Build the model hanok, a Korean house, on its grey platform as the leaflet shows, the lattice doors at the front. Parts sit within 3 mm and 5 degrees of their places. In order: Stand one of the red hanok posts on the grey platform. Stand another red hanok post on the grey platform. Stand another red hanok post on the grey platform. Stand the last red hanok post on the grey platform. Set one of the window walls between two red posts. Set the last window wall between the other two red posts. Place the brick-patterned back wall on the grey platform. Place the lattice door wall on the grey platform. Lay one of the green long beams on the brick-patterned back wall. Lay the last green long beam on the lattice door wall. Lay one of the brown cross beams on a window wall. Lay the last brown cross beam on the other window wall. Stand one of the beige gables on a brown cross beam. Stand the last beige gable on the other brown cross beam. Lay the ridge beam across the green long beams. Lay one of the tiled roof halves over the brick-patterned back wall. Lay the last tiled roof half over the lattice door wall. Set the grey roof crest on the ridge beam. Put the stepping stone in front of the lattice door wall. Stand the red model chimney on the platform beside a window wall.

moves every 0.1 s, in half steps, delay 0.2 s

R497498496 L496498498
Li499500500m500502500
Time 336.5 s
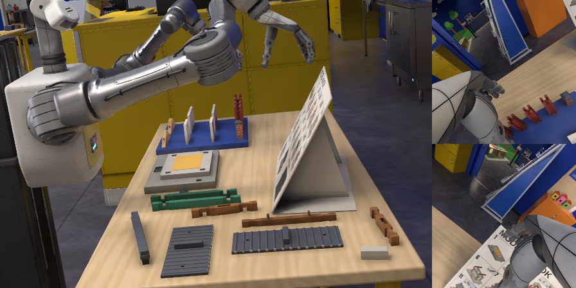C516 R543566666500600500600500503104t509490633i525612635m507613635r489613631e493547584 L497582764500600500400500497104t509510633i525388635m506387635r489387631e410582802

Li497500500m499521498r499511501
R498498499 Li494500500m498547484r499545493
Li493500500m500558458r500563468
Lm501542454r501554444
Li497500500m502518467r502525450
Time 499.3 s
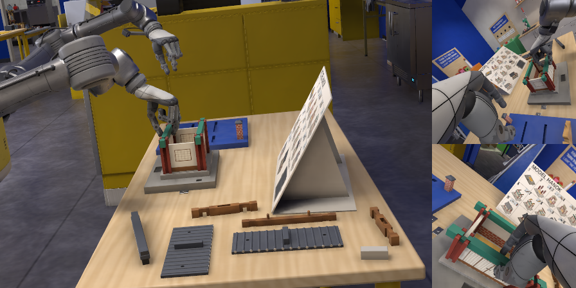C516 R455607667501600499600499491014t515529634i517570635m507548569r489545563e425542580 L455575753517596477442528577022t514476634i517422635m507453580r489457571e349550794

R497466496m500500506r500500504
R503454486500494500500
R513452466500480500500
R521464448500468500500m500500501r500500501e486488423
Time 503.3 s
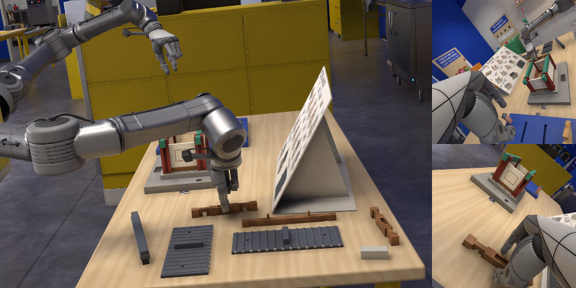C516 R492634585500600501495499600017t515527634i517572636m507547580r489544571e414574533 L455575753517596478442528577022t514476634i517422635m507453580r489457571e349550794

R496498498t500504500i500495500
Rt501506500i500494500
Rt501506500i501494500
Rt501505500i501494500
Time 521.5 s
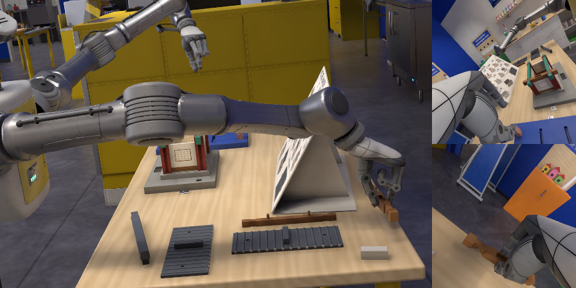C516 R574620541500600500600500503003t516536634i517562636m507549568r489547560e466557506 L477575750510596474464528589022t514476634i517422635m507453580r489457571e397553741

R486392509500496500500t503531487
R486392509500496500500t503531487
R486392509500496500500t503531487
R486392509500494500500t503531487
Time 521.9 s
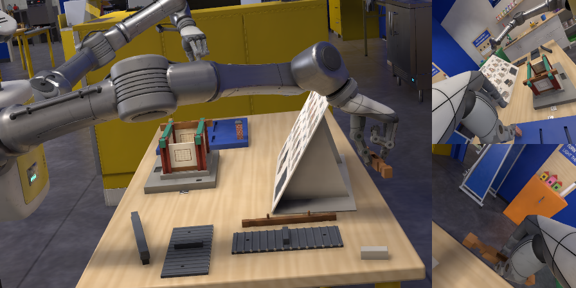C516 R572598544501600500600499506003t516536634i517562636m507549568r489547560e464545505 L477575750510596474464528589022t514476634i517422635m507453580r489457571e397553741

R485390510t503531487e495458536
R482396513499494502500t503531487e493458539
R464418531499486502500t503531487e488462519
R442444551500478500500t503531487i506470485
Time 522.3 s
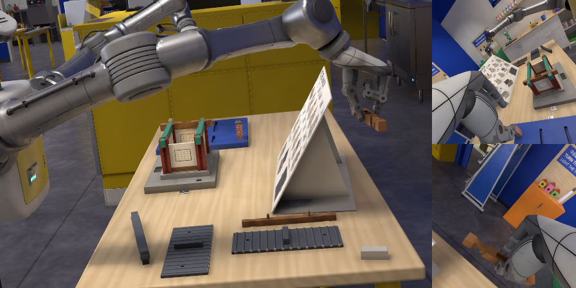C516 R570575546501600500600499510003t516536634i517562636m507549568r489547560e462535509 L477575750510596474464528589022t514476634i517422635m507453580r489457571e397553741

R426474563500474500500t503531487
R422498567502472501500t503531487
R422518572502470501500t503531487
R422526572502470501500t503531487e491498479
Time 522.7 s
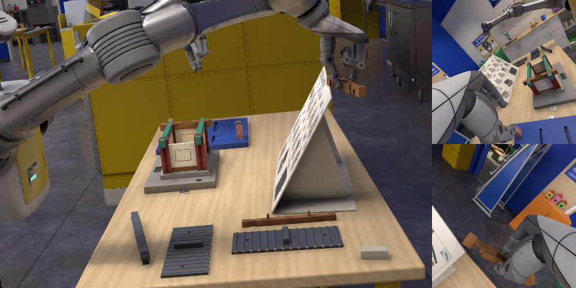C516 R559562556501600499597499523003t516536634i517562636m507549568r489547560e457527506 L477575750510596474464528589022t514476634i517422635m507453580r489457571e397553741

R423528570502470501500t503531487e494498486
R422526572502470501500t503531487e497502492
R422528572502470501500t503531487e502506496
R423528570501470503500t503531487e505508503
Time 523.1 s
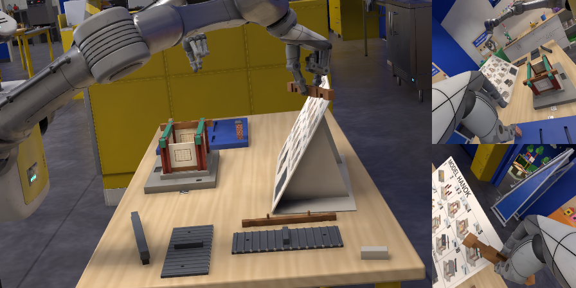C516 R543567572501600500590499544003t516536634i517562636m507549568r489547560e454526500 L477575750510596474464528589022t514476634i517422635m507453580r489457571e397553741

R423528570501470503500t503531487e508508506
R422528572502470501500t503531487e510508512
R422528572502470501500t503531487e510508515
R422528572502470501500t503531487e514510521
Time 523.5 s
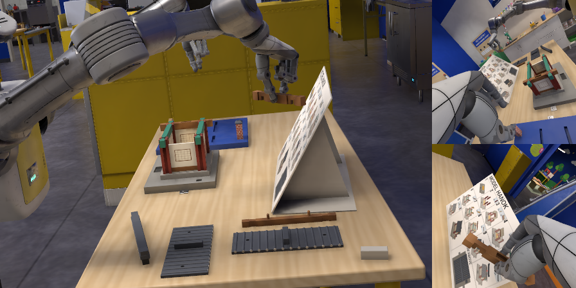C516 R527572587501600500578499562003t516536634i517562636m507549568r489547560e454526499 L477575750510596474464528589022t514476634i517422635m507453580r489457571e397553741

R422528572502470501500t503531487e516510526
R422528572501470503500t503531487e516512529
R422528572501470503500t503531487e518512534
R423528570502470501500t503531487e518512539
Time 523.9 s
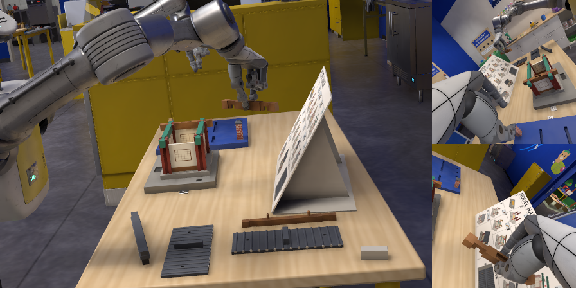C516 R511578603502600500563499578003t516536634i517562636m507549568r489547560e456527502 L477575750510596474464528589022t514476634i517422635m507453580r489457571e397553741

R423526570502470501500t503531487
R423524570502470501500t503531487
R423526570500472500500t503531487
R423526570500472500500t503531487
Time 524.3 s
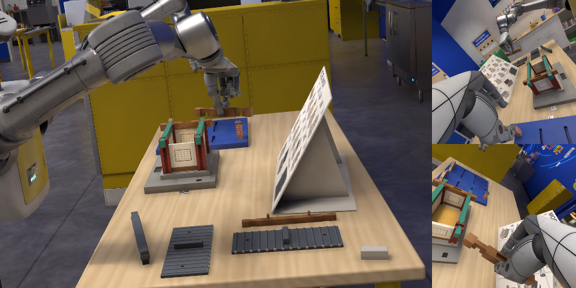C516 R495584619501600500544499590003t516536634i517562636m507549568r489547560e459529510 L477575750510596474464528589022t514476634i517422635m507453580r489457571e397553741

R423524570502470501500t503531487e516512560
R424526568502470501500t503531487
R428530564502472501500t503531487
R436536557502476501500t503531487
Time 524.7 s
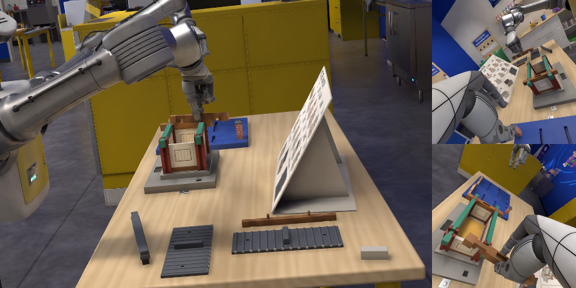C516 R479590634501600500524500597003t516536634i517562636m507549568r489547560e463531522 L477575750510596474464528589022t514476634i517422635m507453580r489457571e397553741

R459536535502486501500t503531487
R482532513501494498500t503531487
R496520500t503531487
R497506496502500501500t503531487
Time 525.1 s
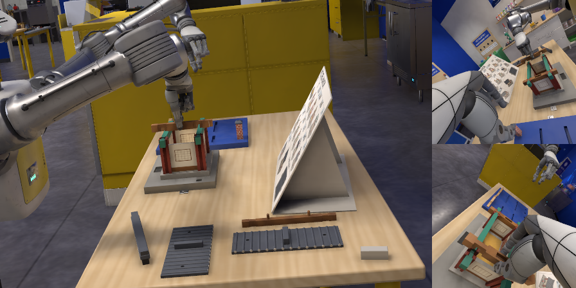C516 R466598647501600500507500600003t516536634i517562636m507549568r489547560e465535533 L477575750510596474464528589022t514476634i517422635m507453580r489457571e397553741

Rt503531487
Rt503531487
R498498499t503531487
R499506497t503531487
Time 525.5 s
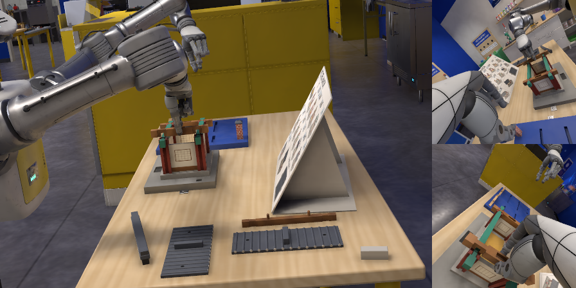C516 R466601647501600501506499600003t516536634i517562636m507549568r489547560e466537533 L477575750510596474464528589022t514476634i517422635m507453580r489457571e397553741

R499514497t503531487
R499518497t503531487
R499520497t503531487e504514505
R497520496t503531487e503510504
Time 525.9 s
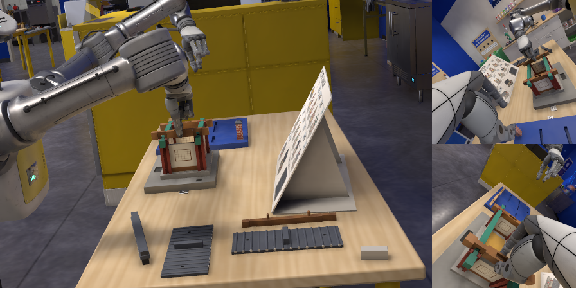C516 R466603647501600501506499600003t516536634i517562636m507549568r489547560e466538533 L477575750510596474464528589022t514476634i517422635m507453580r489457571e397553741

R496518498t503531487e503510504
Rt503531487
Rt503531487
Rt503531487
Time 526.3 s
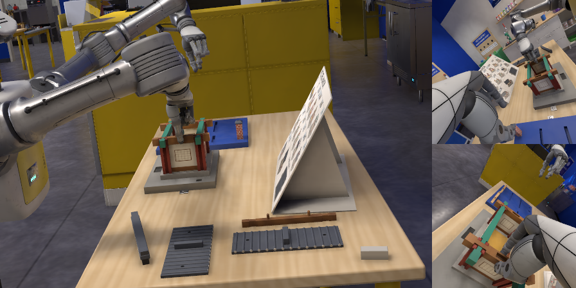C516 R466607647501600501506499600003t516536634i517562636m507549568r489547560e467540534 L477575750510596474464528589022t514476634i517422635m507453580r489457571e397553741

Rt503531487
R499500497t503531487
Rt503531487
Rt501516495i503484494 L496492498500498500500
R496502498t500499500i500499500 L492484503501494503500
Ri500501500 L484490510502486505500
R497500496 L474508520505476507500
Rt500500499i500501500 L465526529504468509500
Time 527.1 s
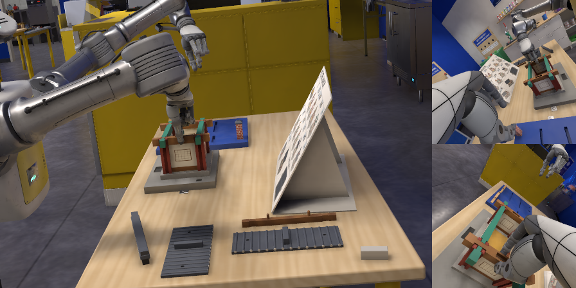C516 R466607647501600501506499600004t516535634i518562636m507549568r489547560e467540534 L477574751510596474462527588022t514476634i517422635m507453580r489457571e396553741

R498496499t500499500 L463534532504464509500
R498496499t499496499i499504499m500500501 L463538532506464510500
R498494499t499492500i499510499m500501504r500498505 L463540532506464510500
Rt498491500i499512500m500499507 L463540532506462510500
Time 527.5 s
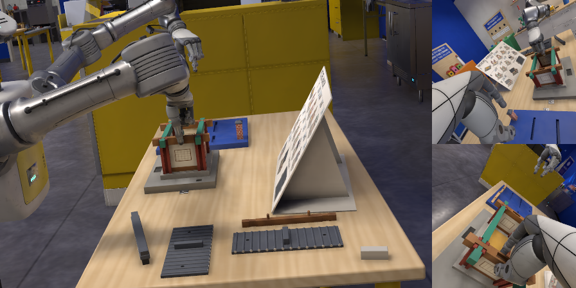C516 R466607647501600501506499600007t516533634i517564636m507549568r489547560e467541534 L471579757509597479442522579022t514476634i517422635m507453580r489457571e384549742

R499494497t499491500i500511500m500496506r500499506 L463540532507462508500
R497484496t499496500m499498506r500499506 L461540531507464508500
R496468498m499500505r500499505 L463540532508464506500
R503454481503500499500m500501504r500499504 L464540531508464506500
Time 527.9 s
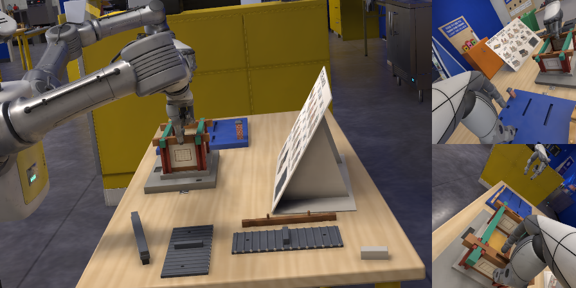C516 R466606647501600501506499600021t514524634i516576636m507547574r489545565e467540533 L463588765506599486421513560022t514476634i517422635m507453580r489457571e371542741

R512446452505504498500r500499502 L463540532508464506500
R518446423509508500500e485478416 L464540531508462506500
R520454406510510498500m500500501e480484399 L464540531509462505500
R523460399510510498500e476492395 L464546531509464505500
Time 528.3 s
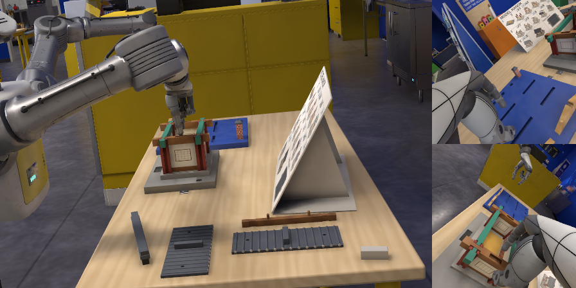C516 R467598643501600503508497600024t514523634i517579635m507547579r489544571e465536527 L456598772503600492407506537022t514476634i517422635m507453580r489457571e363535738

R523460399509508500500e470496394 L466554530509466505500
R523460399509508500500e463498397 L475554523507474504500
R523462399510510498500e456500403 L485546512504486500500
R525462400510510498500 L492530503503494499500
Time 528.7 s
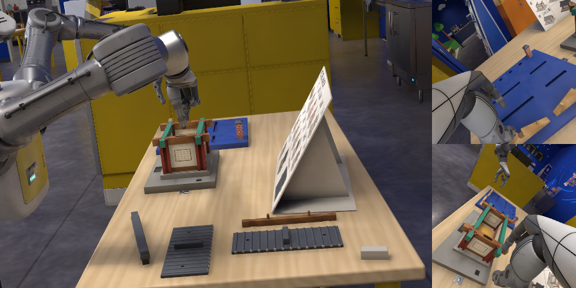C516 R472588622503599511514489598024t514523634i517579635m507547580r489543571e460534504 L448608780500600498401501511022t514476634i517422635m507453580r489457571e359530735

R523460399509510500500 L496512498
R523460399509510500500
R523460399509510500500
R522464401509510500500e438504429
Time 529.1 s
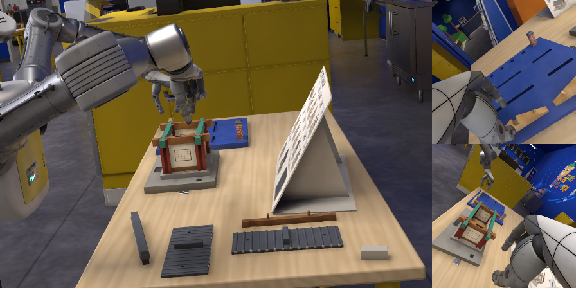C516 R478580602505598518521481596024t514523634i517579635m507547580r489543571e448534482 L446616782500600499400500504022t514476634i517422635m507453580r489457571e360530735

R524470402508508497500e437506435
R518486422505506498500
R510510455504504500500
R505520482
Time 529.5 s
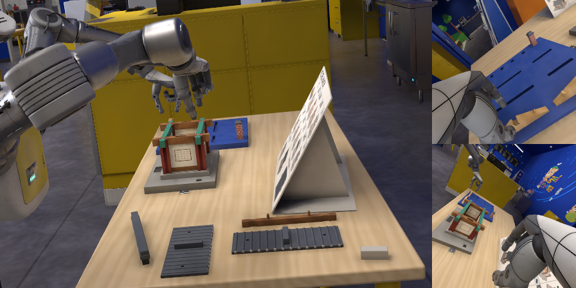C516 R483573581508597525528474592024t514523634i517579635m507547580r489543571e434536466 L446616782500600499400500504022t514476634i517422635m507453580r489457571e360530735

R500514496
hold
hold
hold
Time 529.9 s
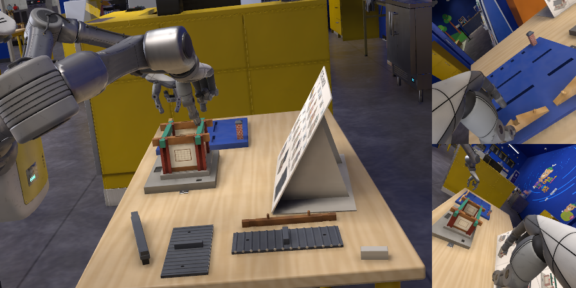C516 R484575575509596527529472591024t514523634i517579635m507547580r489543571e431538462 L446616782500600500400500504022t514476634i517422635m507453580r489457571e360530735

L499508497t501497500i500503500
L499524497t501495500i500505500
L499542497
L499550497t501496500i500505500
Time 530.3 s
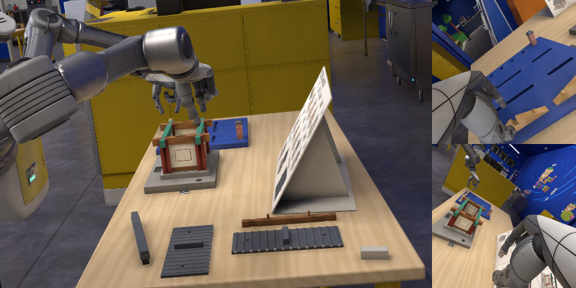C516 R484575575509596527529472591024t514523634i517579635m507547580r489543571e431538462 L446617781500600500400500504020t514475634i517424635m507453580r489457571e360531736

L497544496t501497500i500505500
L496532498t501497500i500505500
L498514499t501497500i500505500
Lt501497500i500505500
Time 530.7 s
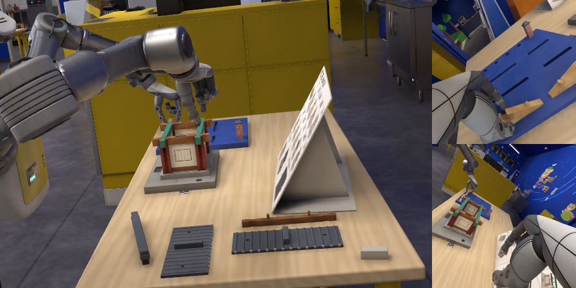C516 R484575576509596527529472591024t514523634i517579635m507547580r489543571e431538462 L446627781500600499400500504012t515470634i517430636m507453580r489457571e362534738

Lt500497500i500505500
Lt500496500i500506500
Li501506500
Lt501496500i501506500
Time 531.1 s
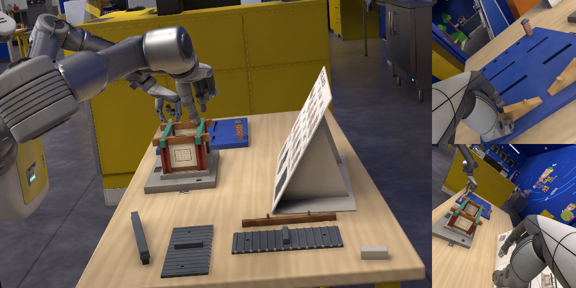C516 R484575575509596527529472591024t514523634i517579635m507547580r489543571e431538462 L447629781500600500400500504006t516466634i517436636m507453580r489457571e363535738

Lt500501500i500502499
L496494498t501489497i502512495m500500499r500500499
L496484498t502478492i504523490m500500496r500500497
L499472497t504469486i506529485
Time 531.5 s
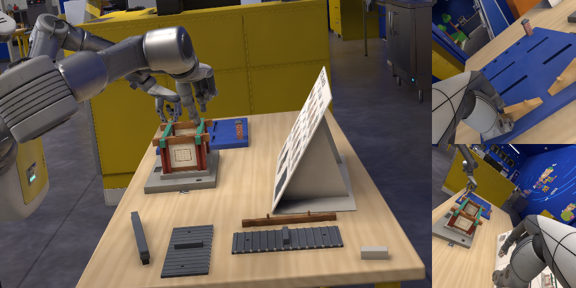C516 R484575575509596527529472591024t514523634i517579635m507547580r489543571e431538462 L447629781500600500400500504003t516465634i517439636m507453580r489457571e363535738

L499462497t503470487m500500497r500500497
L498462499t503470487i505529485m500500497r500500497
L498474499t503471487m500500497r500500497
Lt503471487m500500497r500499497
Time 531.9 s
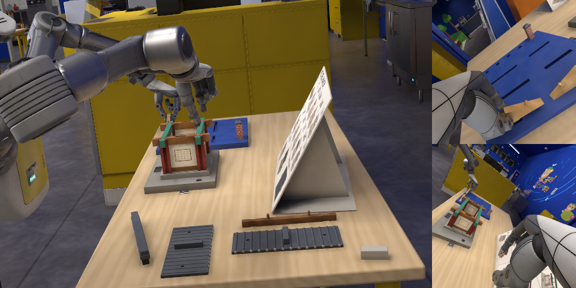C516 R484575575509596527529472591024t514523634i517579635m507547580r489543571e431538462 L446623781500600500400500504000t516463634i518441635m507453576r489457567e362533737

Lt503471487m500500497r500499497
Lt503471488m500500497r500499497
Lt503471488m500500497r500499497
Lt503471488m500500497
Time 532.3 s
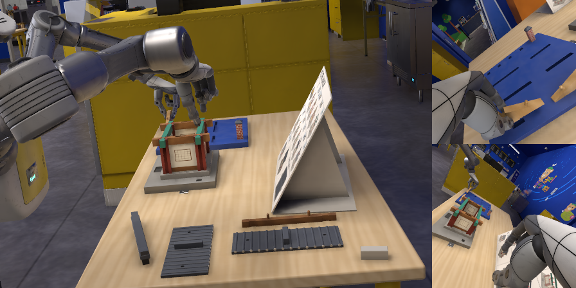C516 R484575575509596527529472591024t514523634i517579635m507547580r489543571e431538462 L447621781500600500400500504000t516462633i518441635m507453572r489456563e361532736

L497490492500502500500t503471487m500499497r500499498
L499480484500504500500t503471487r500498499
L504470462500512500500t503471487
L509464430500522500500t503471487
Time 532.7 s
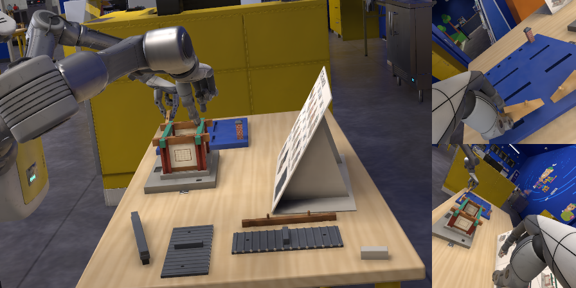C516 R484575575509596527529472591024t514523634i517579635m507547580r489543571e431538462 L446620781500600499400500505000t516462634i518441635m507452568r489454560e361532736

L513462410500528500500t503471488
L513462401500532500500t503471488
L515462397498534499500t503471488
L516464396497534501500t503471487
